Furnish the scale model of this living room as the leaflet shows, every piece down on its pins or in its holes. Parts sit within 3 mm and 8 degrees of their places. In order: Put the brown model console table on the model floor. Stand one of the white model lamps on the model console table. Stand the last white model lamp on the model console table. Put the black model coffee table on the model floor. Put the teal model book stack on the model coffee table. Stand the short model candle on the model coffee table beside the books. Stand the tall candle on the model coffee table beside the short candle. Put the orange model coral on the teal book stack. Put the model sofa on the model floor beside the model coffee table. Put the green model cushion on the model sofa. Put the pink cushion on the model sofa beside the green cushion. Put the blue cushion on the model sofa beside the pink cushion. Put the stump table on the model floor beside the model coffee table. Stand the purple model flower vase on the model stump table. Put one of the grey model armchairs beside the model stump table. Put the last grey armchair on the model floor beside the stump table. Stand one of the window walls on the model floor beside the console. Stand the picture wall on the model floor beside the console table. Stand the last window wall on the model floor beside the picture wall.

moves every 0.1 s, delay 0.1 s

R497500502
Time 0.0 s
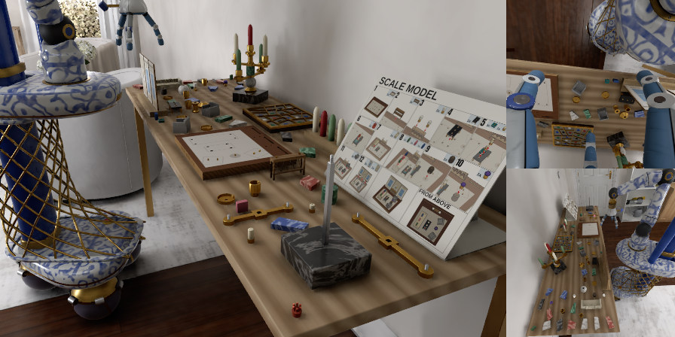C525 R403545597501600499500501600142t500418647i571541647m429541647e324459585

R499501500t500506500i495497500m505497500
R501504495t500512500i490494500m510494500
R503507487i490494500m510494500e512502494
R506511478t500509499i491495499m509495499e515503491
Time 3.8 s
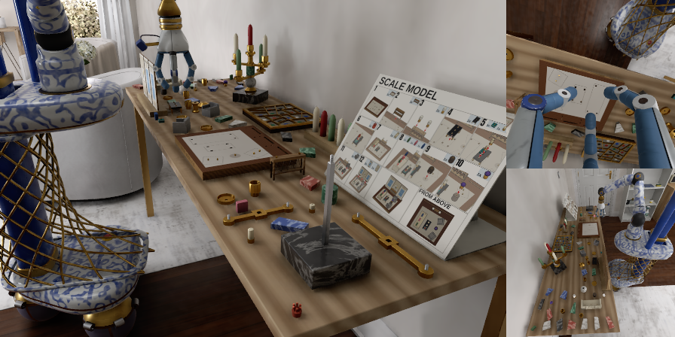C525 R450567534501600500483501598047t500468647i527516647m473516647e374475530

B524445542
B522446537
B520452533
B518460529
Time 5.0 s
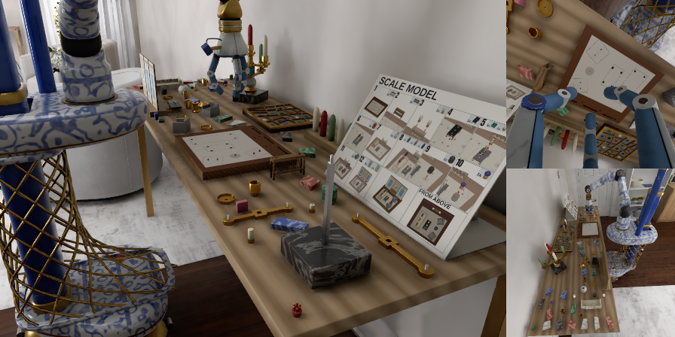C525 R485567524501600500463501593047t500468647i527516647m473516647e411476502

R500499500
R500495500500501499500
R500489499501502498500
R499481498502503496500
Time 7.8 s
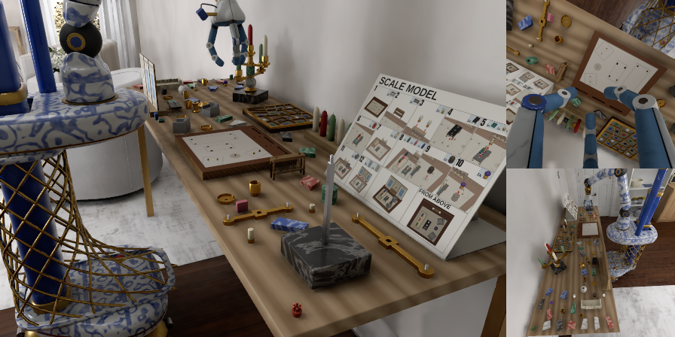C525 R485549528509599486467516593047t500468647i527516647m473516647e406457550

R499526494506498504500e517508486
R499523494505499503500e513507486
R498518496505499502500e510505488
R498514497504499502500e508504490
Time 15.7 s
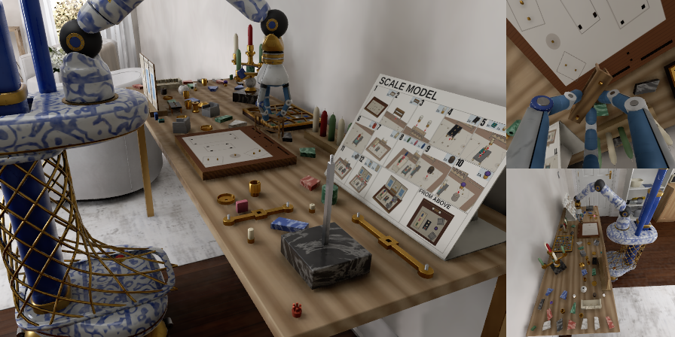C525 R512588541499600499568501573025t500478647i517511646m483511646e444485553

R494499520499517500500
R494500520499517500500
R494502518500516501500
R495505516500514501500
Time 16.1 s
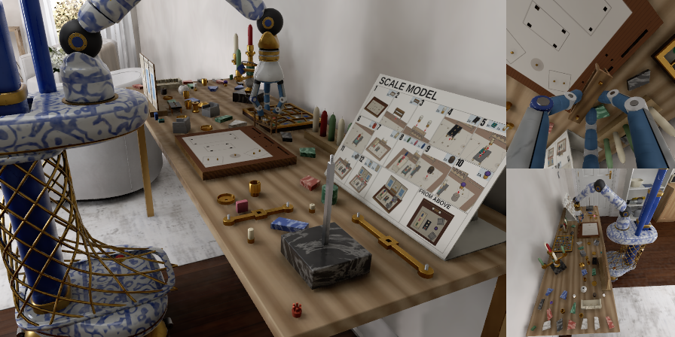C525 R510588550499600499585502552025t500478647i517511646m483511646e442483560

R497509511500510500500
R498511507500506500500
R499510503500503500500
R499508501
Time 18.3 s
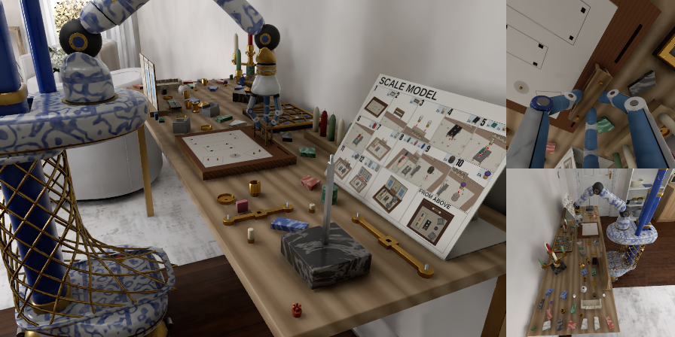C525 R508599555499600500592501540025t500478647i517511646m483511646e445488564

hold
hold
hold
Rt500485500i510506500m490506500
Rt500485498i508505498m492505498
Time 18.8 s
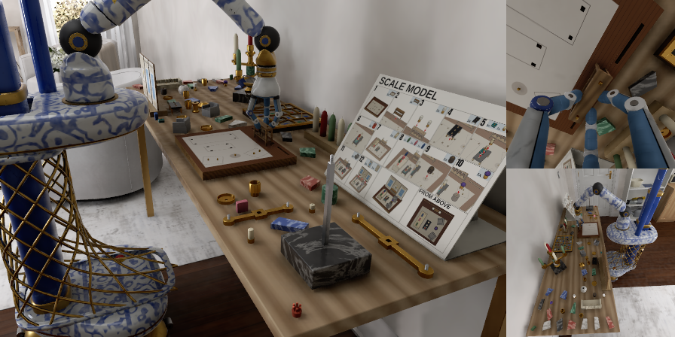C525 R508600555499600500592501540025t500477647i517511646m483511646e445488563

Rt500486498i508505498m492505498
Rt500494500i508505500m492505500
Rt500502501i505502501m495502501
Rt500504502i503501502m497501502
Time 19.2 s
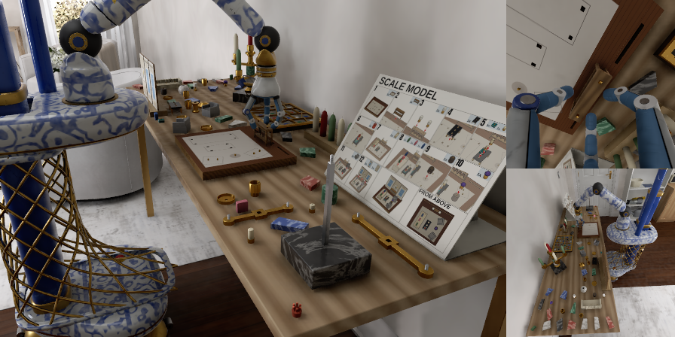C525 R508600555499600500592501540050t500463645i526516645m474516645e445488563

Rt500505501
hold
hold
hold
Ri500499500
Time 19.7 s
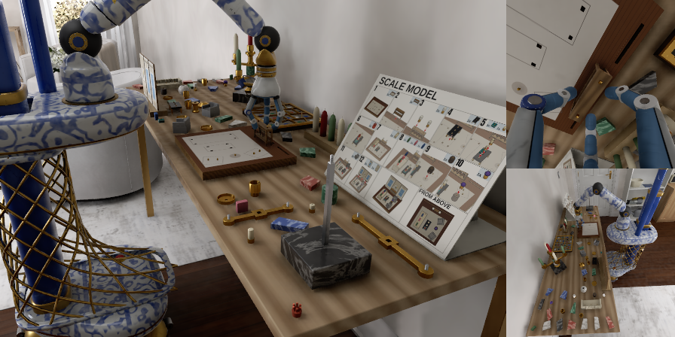C525 R508600555499600500592501540049t500468647i528516646m472517646e445488563

Rm500499500
hold
R500496500
R500491500
R500483500
R500477500
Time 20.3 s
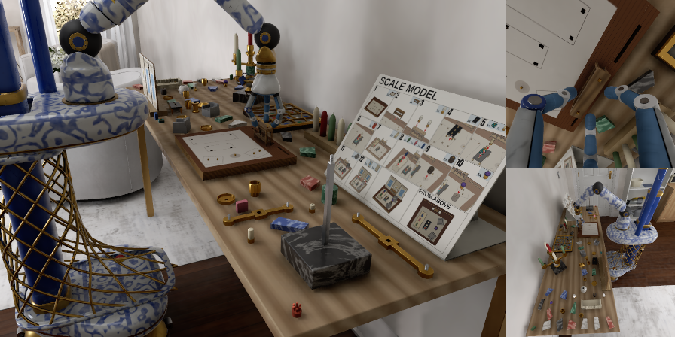C525 R508597555499600500592501540049t500468647i528516646m472516646e444487563

R500478500
R500483500500501500500
R500491500
R500497500
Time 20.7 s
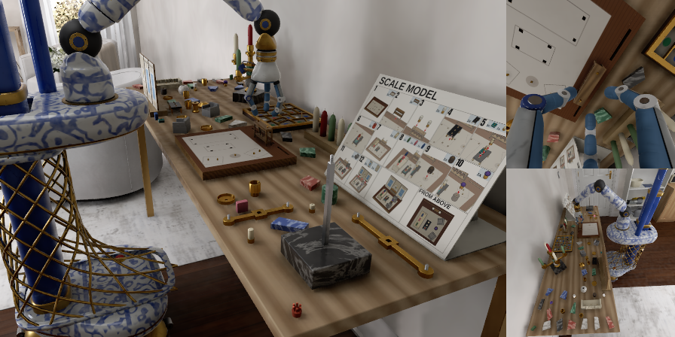C525 R508589555500600500592500539049t500468647i528516646m472516646e441483563

hold
hold
hold
B500503500
B499508500
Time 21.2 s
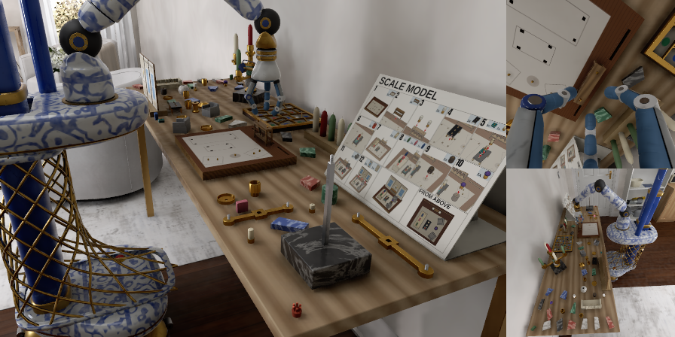C525 R508589555499600500592501539049t500468647i528516646m472516646e441483563

B499513500
B499518500
B499523500
B498528500
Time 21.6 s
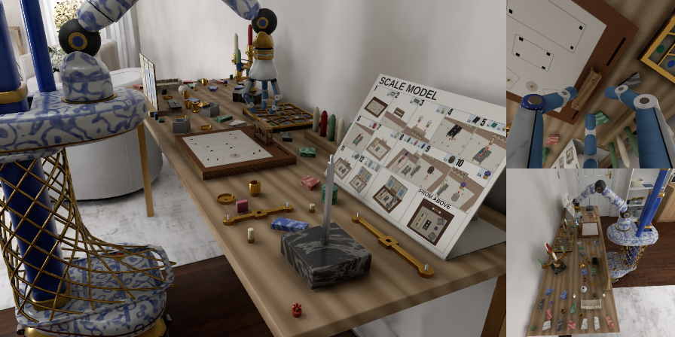C525 R506589560499600500592501539049t500468647i528516646m472516646e438483568

B497532500
B497536500
B498540500
B497544500
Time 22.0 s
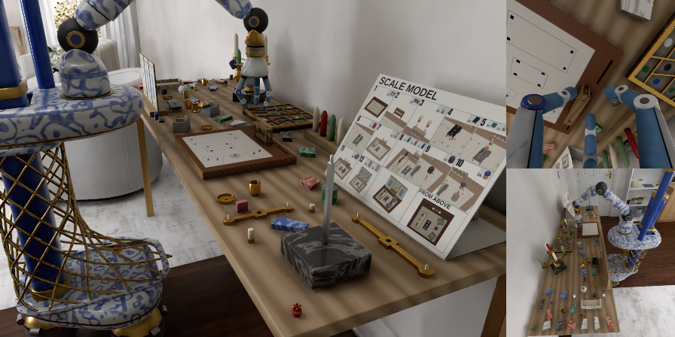C525 R499589572499600500592501539049t500468647i528516646m472516646e432483580

B497547500
B496550500
B496551500
R501503511 B496555501
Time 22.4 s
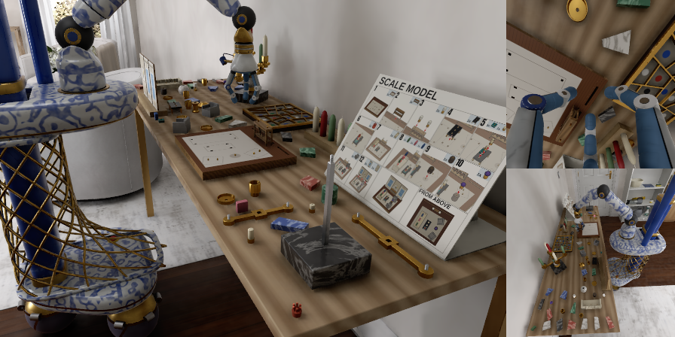C525 R490588587500600501592500539049t500468647i528516646m472516646e422483599

B497557501
B496557500
R501501498500501500500 B496555499
B496555499
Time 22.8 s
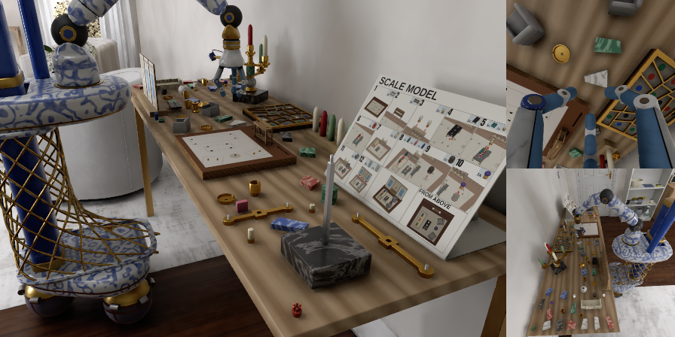C525 R479588612500600500592500539049t500468647i528516646m472516646e411483624

B496554499
R499501500 B497555498
R487494496500500499500 B498555497
B496552500
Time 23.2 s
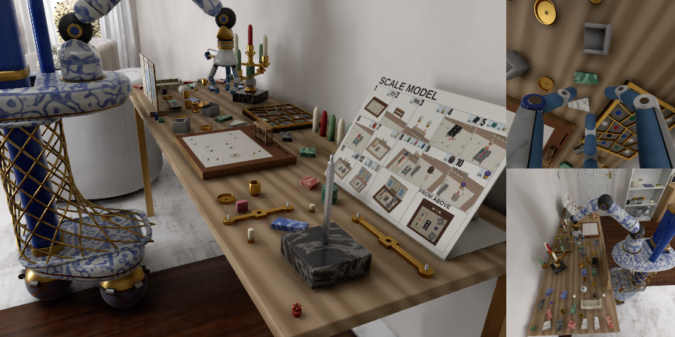C525 R471591635498600500592502538049t500468647i528516646m472516646e399481645

B496548501
R499501500 B497544501
B497540500
B497537500
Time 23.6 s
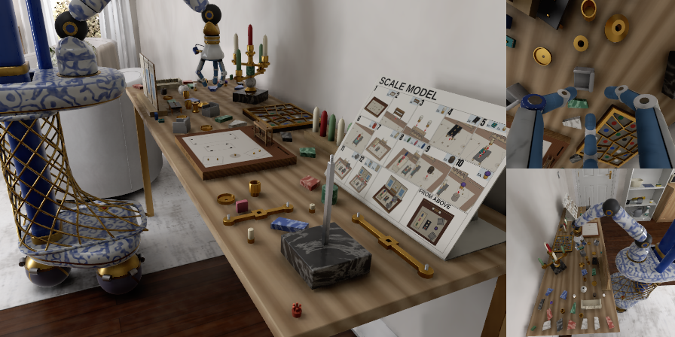C525 R458589654499600500592501539049t500468647i528516646m472516646e387480665

B498534500
B498532503
B498527501
B499519499
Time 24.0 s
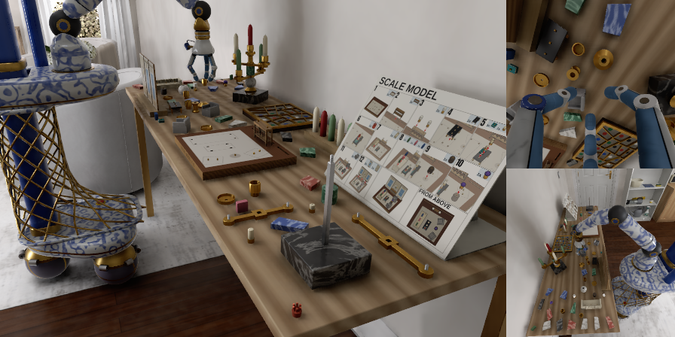C525 R449587669500600499592501539049t500468647i528516646m472516646e382482677

B499514499
B499509500
B500504500
hold
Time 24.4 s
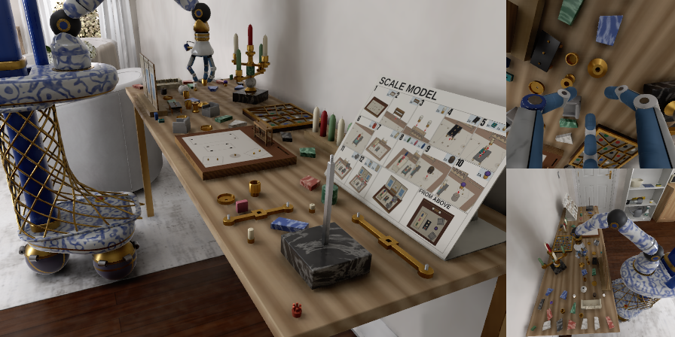C525 R447588674499600499592501539049t500468647i528516646m472516646e380483683

hold
hold
hold
R498502506t500504500i497499500m503499500
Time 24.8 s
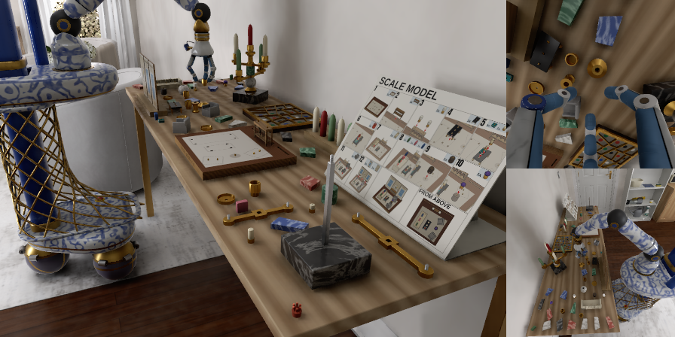C525 R447588674499600499592501539049t500468647i528516646m472516646e380483683

R496503513500501500500t500505500i496498500m504498500
R493504524500502500500t500505500
R491506534500503500500t500505500i496498500m504498500
R488508543500504500500t500505500i496498500m504498500
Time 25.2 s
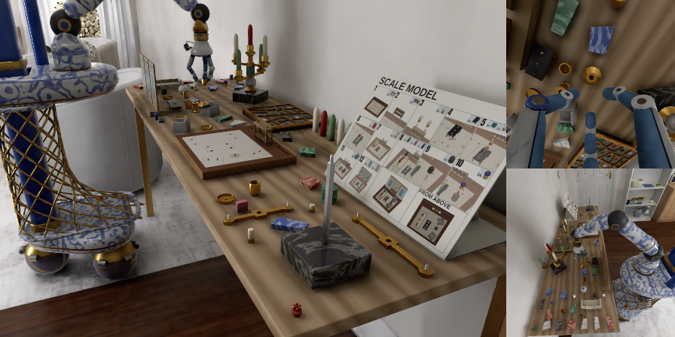C525 R445589682499600499593501537040t500473647i525514646m475514646e379483686

R486508549500505500500t500503500i496498500m504498500
R486508551500505499500t500503499i497498499m503498499
R486508551500504499500t500512495i486492494m514492494
R486508551501504500500t500502499i498498499m503499499
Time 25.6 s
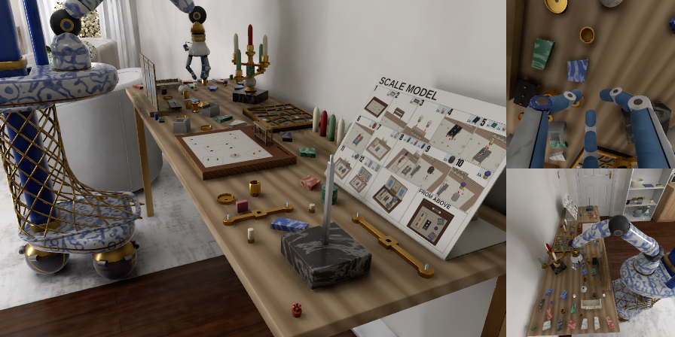C525 R440593704500600499596500530031t500478646i521512646m479512646e375483697

R486508550501504500500t500508497i490494496m510494496
R486509551500504500500t500493503i506503503m494503503
R486509551500505500500i505503503
R486508551501505499500
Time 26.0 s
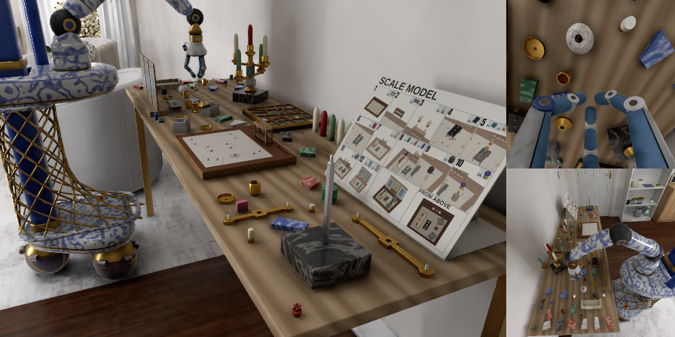C525 R434596727500600499597500523019t500482645i515508644m485508644e372486708

R486508550501504499500
R488507545501504500500e489512523
R489507538501503500500
R492505527500502500500
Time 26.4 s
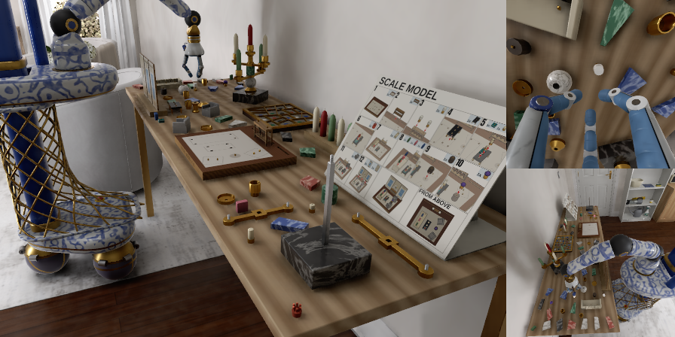C525 R429599749500600500599500517030t500477647i520511647m480511646e368492719

R495503517
R498503508
hold
hold
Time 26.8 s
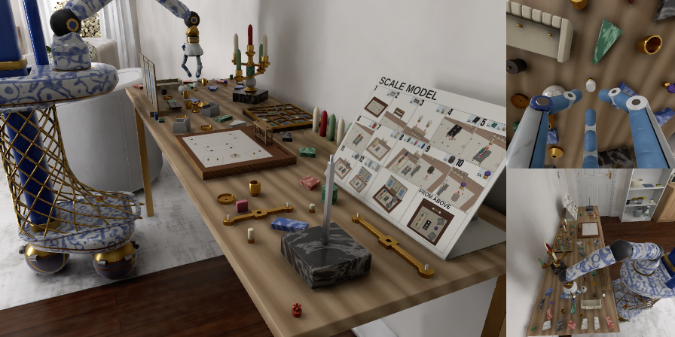C525 R427600755500600500599500515030t500477647i520511647m480511646e366495724

hold
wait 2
R501501499
hold
R500502500
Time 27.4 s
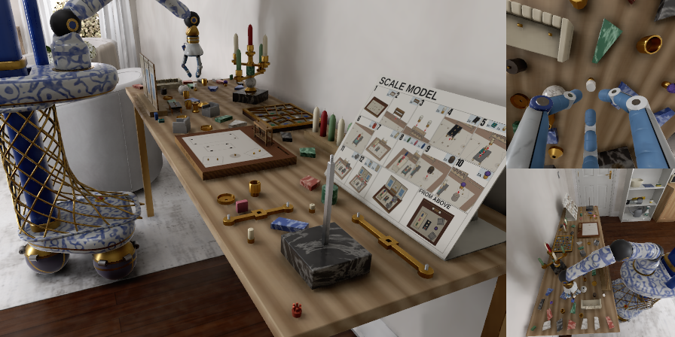C525 R427600755500600500599500515030t500477647i520511647m480511646e366495723

hold
R500501500
hold
R500505500
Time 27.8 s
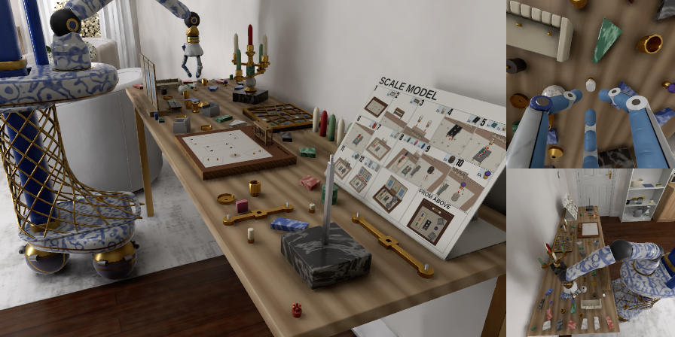C525 R427600755500600500599500516030t500477647i520511647m480511646e366495724

R499512501
R498519502501501499500
R498524502
R499523501
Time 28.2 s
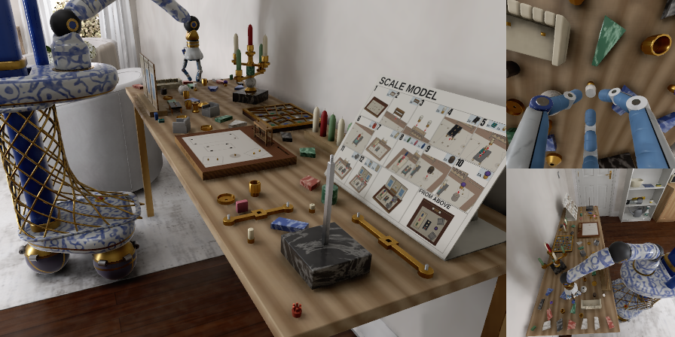C525 R427606756501600501599499515030t500477647i520511647m480511646e367497724

R500518500
R500510500
hold
hold
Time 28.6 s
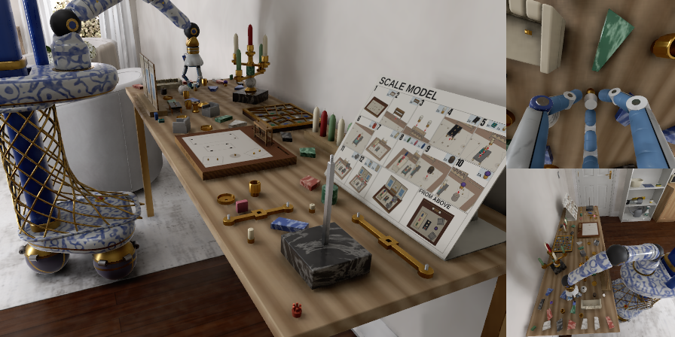C525 R426612756501600501599499515030t500477647i520511647m480511646e369501726

R500501500
hold
Rt500505500i496498500m503498500
hold
Rt500505500i496498500m504498500
Rt500505500i495497500m504498500
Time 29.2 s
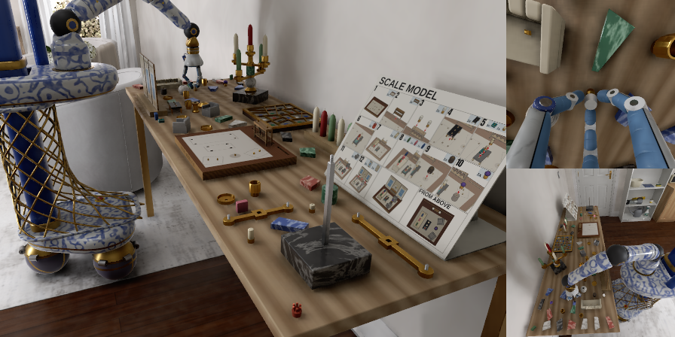C525 R426612756501600501599499515023t500481647i517510647m482510646e369501726

Rm504498500
Rt500502499i498499499m501499499
Rt500503498i496498497m503499498
hold
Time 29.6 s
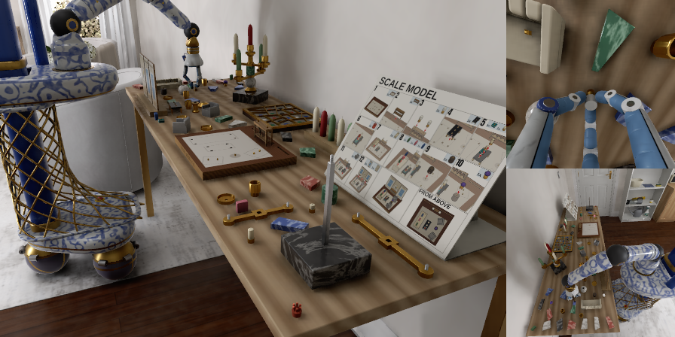C525 R426612756501600501599499515018t500484647i515509647m485508646e369501726

Rt500504499i495496498m504498499
hold
hold
hold
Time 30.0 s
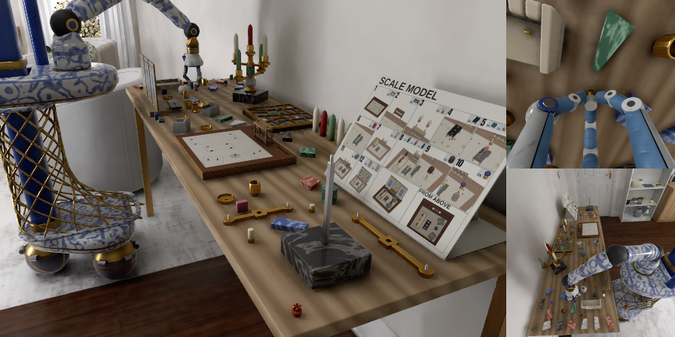C525 R426612756501600501599499515016t500484647i514508647m486508646e369501726

hold
R500498500
R500495500
R500487500
R500480499
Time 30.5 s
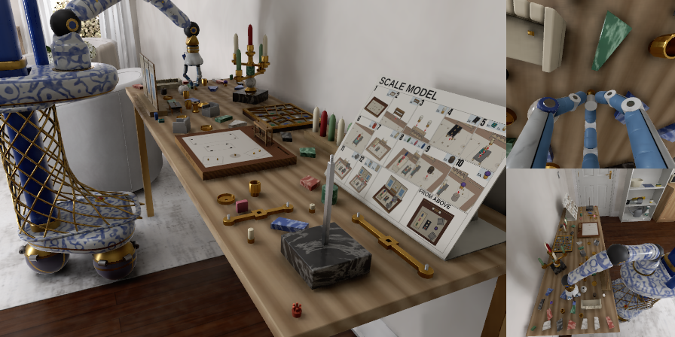C525 R426610756501600501599499515016t500484647i514508647m486508646e368501725

R501474495
R504473489
R507477478
R511482468
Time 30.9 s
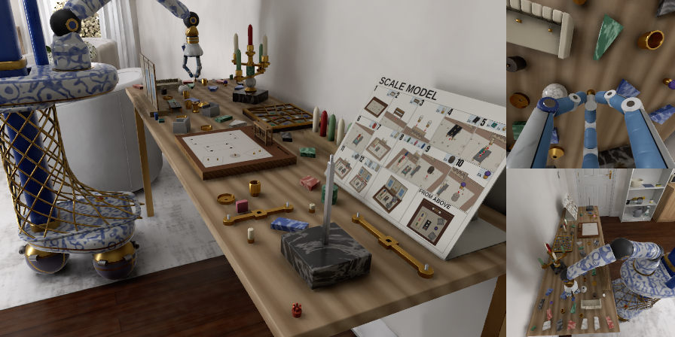C525 R428599752501600501599498515016t500484647i514508647m486508646e366494722

R515488460
R517493455
R517495452
R517495452
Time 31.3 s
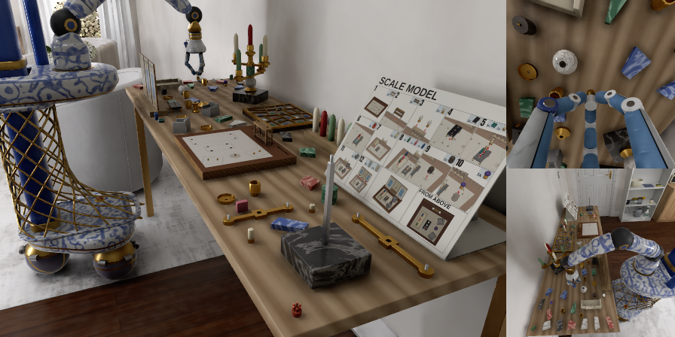C525 R434594734501600501599499515016t500484647i514508647m486508646e369487713

R517495451
R517494452
R517495452e508496481
R517495453
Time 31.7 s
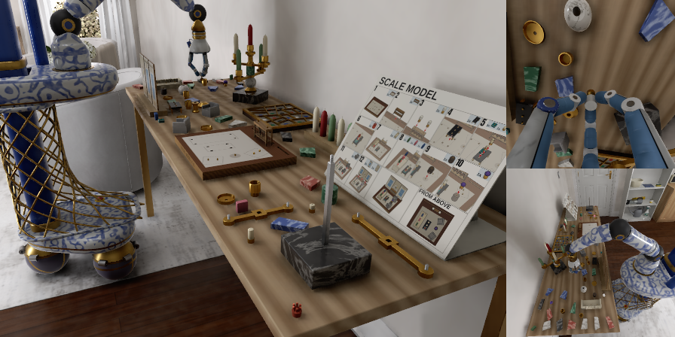C525 R441591712501600501599499515016t500484647i514508647m486508646e373484703

R517495452
R517494451
R517494452
R516495454
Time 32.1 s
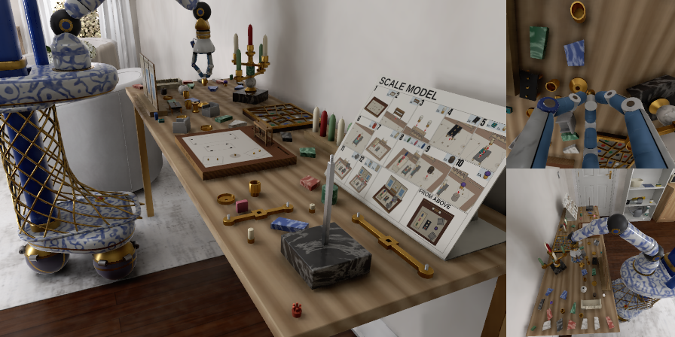C525 R448588690501600501599499515016t500484647i514508647m486508646e378484693

R515496458
R512497465
R509498475
R506499485
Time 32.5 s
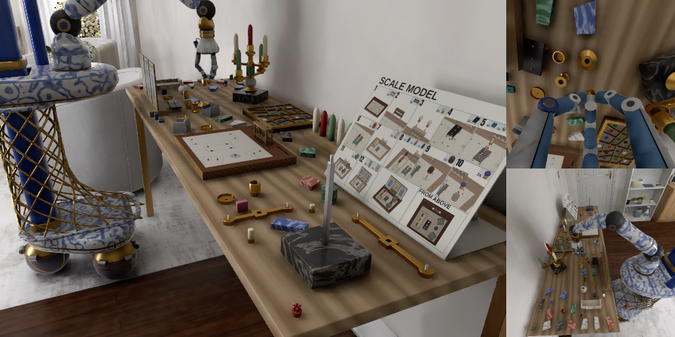C525 R454585672501600501599499515016t500484647i514508647m486508646e382486683

R502500493
R500501498
Rt500504498i496496498m503498499
hold
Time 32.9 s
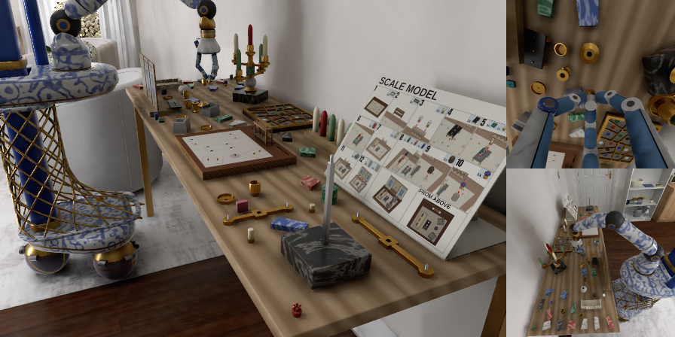C525 R455585670501600501599499515016t500484647i514508647m486508646e383486681

hold
B500496500
B501488500
B501479500
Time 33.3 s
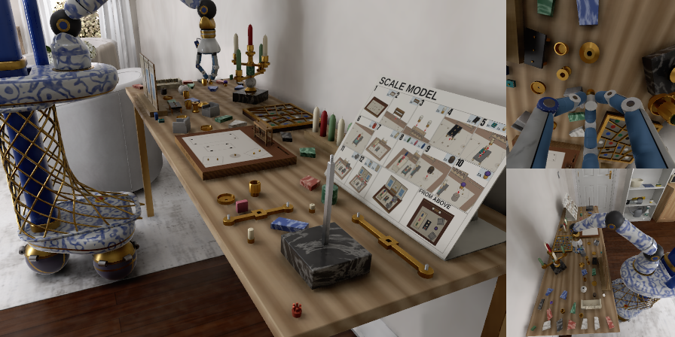C525 R455585669501600500599499515016t500484647i514508647m486508646e383487681

B502472500
B502465500
B502458500
B503452500
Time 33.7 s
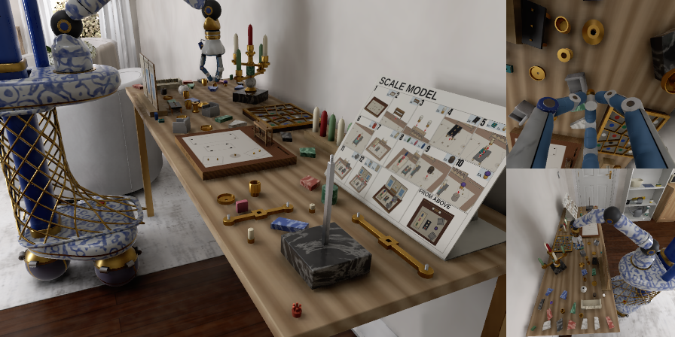C525 R462586656501600501599499515016t500484647i514508647m486508646e389486670

B504448500
B502446501
B502444501
B503441500
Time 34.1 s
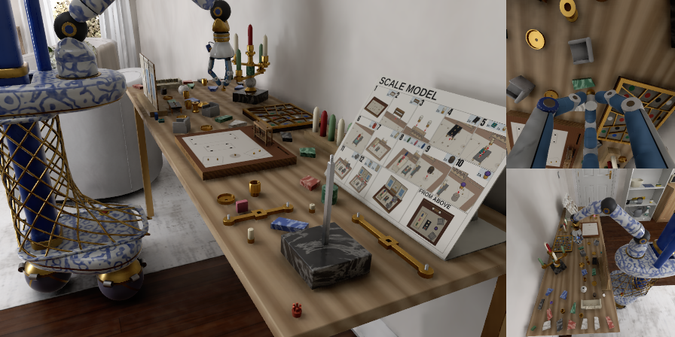C525 R472585635501600501599499515016t500484647i514508647m486508646e395483652

B504442500
B503445500
B502447500
B502451500
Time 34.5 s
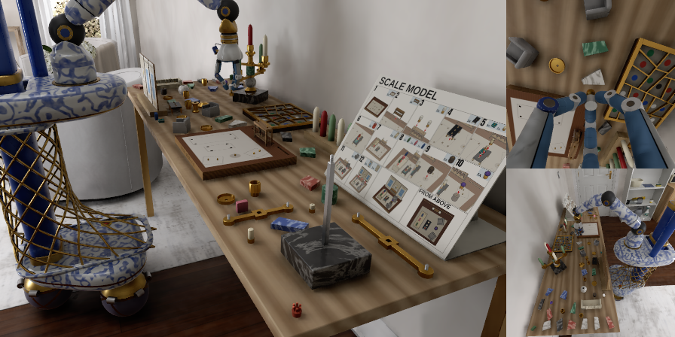C525 R480583610503600501599497515016t500484647i514508647m486508646e408484629

B504456500
B503462500
B501468500
B501476500
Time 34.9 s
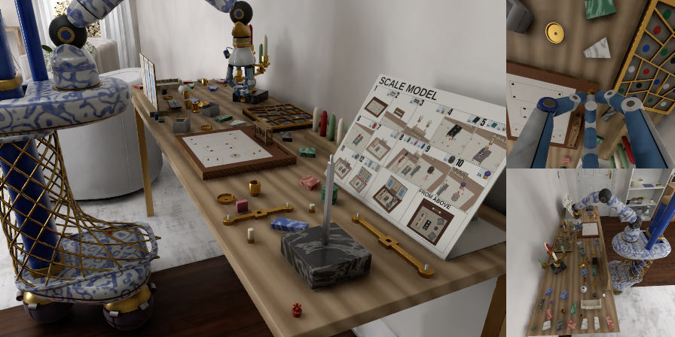C525 R491585595501600501599499515016t500484647i514508647m486508646e418487611

B501484500
B501493500
hold
hold
